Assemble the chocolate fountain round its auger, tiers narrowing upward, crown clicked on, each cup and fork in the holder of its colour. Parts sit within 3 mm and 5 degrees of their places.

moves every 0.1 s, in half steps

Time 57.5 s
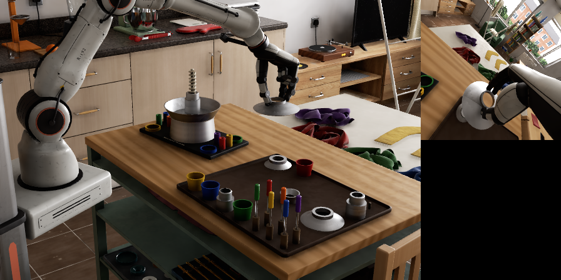C521 R552642716510599494578496563050t522531676i534603678m509603677r486560579l469559572e437552645

R428448561
R428448561
R425448561
R426448560
R426448560
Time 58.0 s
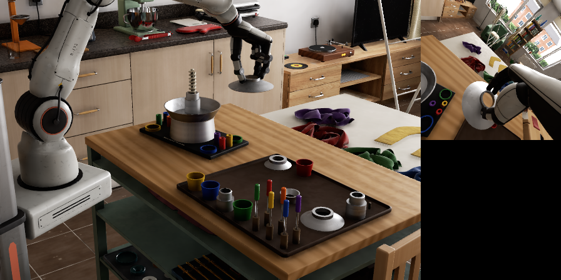C521 R533628733510599494578496563050t522531676i534603678m509603677r486560579l469559572e426547647

R425448561
R426448560
R426448560
R425446561
R426450560
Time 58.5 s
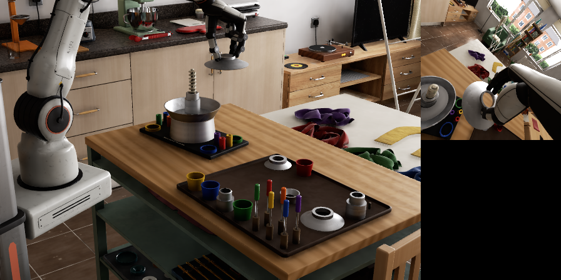C521 R513615750509599494578496563050t522531676i534603678m509603677r486560579l469559572e418546650

R425454561
R424464563
R419480564
R422502561
R435538551
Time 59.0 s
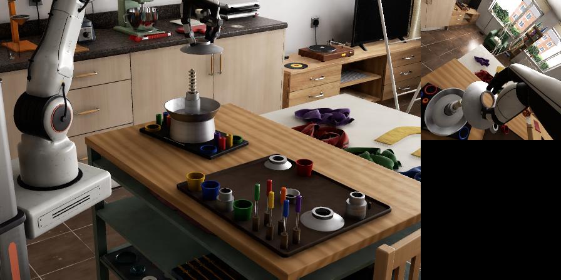C521 R492608768509599494578497563050t522531676i534603678m509603677r486560579l469559572e413547657

R454566536500500500500
R474574519
R489556506
R499528499
hold
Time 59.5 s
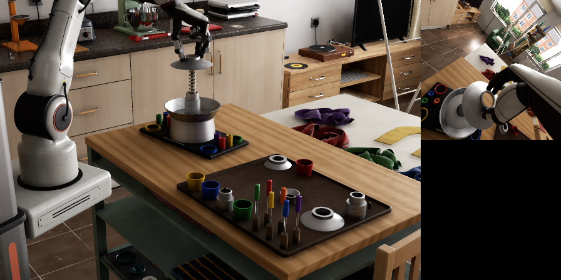C521 R485623774509599493578497563050t522531677i534603678m509603677r486560579l469559572e412549660

hold
hold
hold
R501496496
R503498494
R503498494
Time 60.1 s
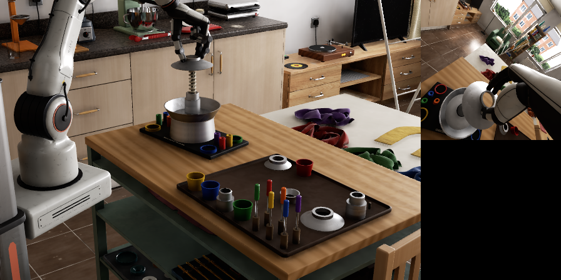C521 R485624774509599494578497563050t522531676i534603678m509603677r486560579l469559572e412549660

hold
hold
hold
R500510497
R497526497
R497546497
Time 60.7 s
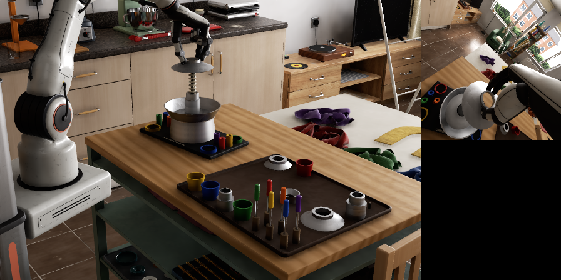C521 R485627774509599494578497563050t522531676i534603678m509603677r486560579l469559572e413549660

R500560497
R500574497
R500580497
R500574497
R498564496
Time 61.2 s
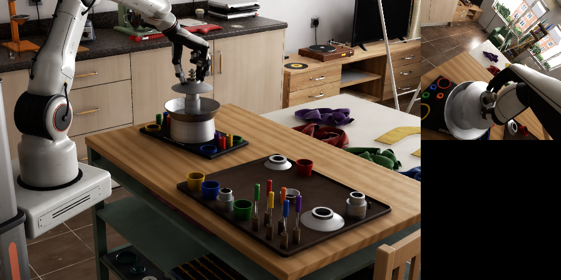C521 R485646774509599493578497563050t522531676i534603678m509603677r486560579l469559572e414552664

R498546496
R500530497
R500520497
R500520497
R500518497
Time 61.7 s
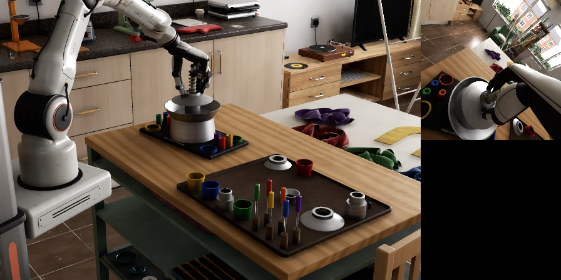C521 R485656774509599494578497563050t522531676i534603678m509603677r486560579l469559572e415553667

R500518497
R500510497
hold
hold
Rt501513498i499494499m500494498r500501500
R500496497t500504500i500498500m500498500
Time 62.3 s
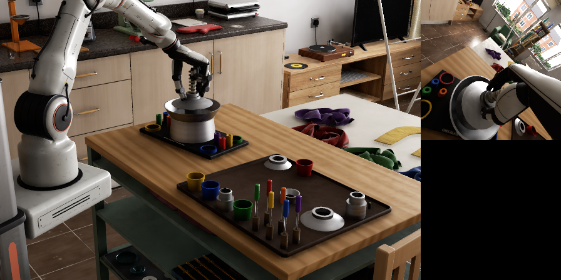C521 R485659774509599494578497563051t522531677i534603678m509603678r486560580l469559572e416554667

Rt500499500i500501500m500501500r500499500
Rt500499500i500501500m500501500r500499500
Rt500498500i500502500m500502500
R500492497t500498500i500502500m500502500
R503472494t500494500i500505500m500505500r500500502l500499502
R511452486t500495500i500504500m500504500r500497504l501497504
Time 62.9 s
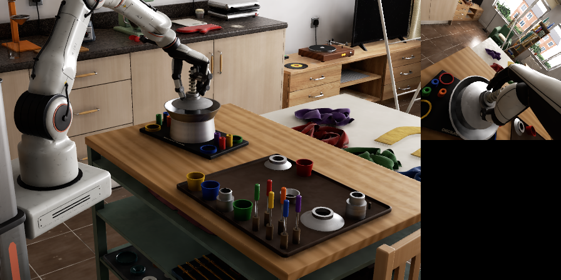C521 R485657774509599494578497563059t521527677i534607678m509606678r486559580l469559573e416553666

R533458457501502501500t500497500r500498508l501498507
R554480430r500499506l501499504
R565500415r500500504l500500503
R566508414501502501500r500500503l500500502
R566512414r500500503l500500502
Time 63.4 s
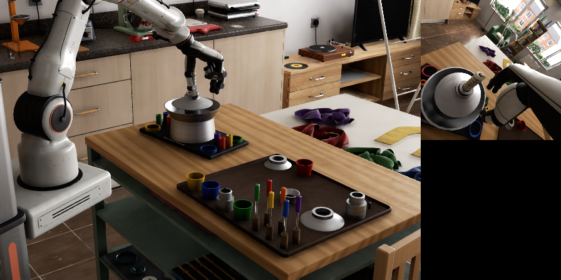C521 R499652756508600495579497562064t521524677i534609678m509609678r486557588l469556579e418548656

R565510415r500500503l501500502
R563510417501502501500r500500503l501500502
R565510415r500500503l501500502
R566510414l500500502
R566510414500502500500l500500502
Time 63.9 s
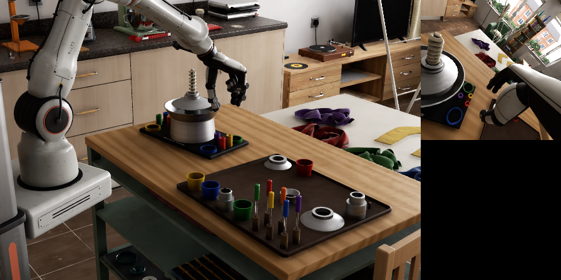C521 R517655734507600496579497561064t521524677i534609678m509609678r486557593l470556583e422546648

R566510417501504501500r500500501l500499502
R566510417l501499501
R565512415500502500500
R562510415500502500500
R565510415500502500500
